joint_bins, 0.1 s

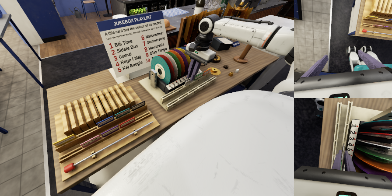R joints 76 90 -79 89 90 -87 -85, 369 -577 879, 0 0 -100, 100 -10 0, 13. L joints 123 73 -86 134 -57 108 -107, 270 280 1062, 0 0 -100, 12 -99 0, 128. Torso joints 332. Base. Head -41 49. Camera 129 -51 1299, 50 -43 -75, -65 -76 0

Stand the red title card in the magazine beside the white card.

130 128 131 137 128 123 138 35 128 128 128 128 128 128 128 255 128 128 128 128 128 128
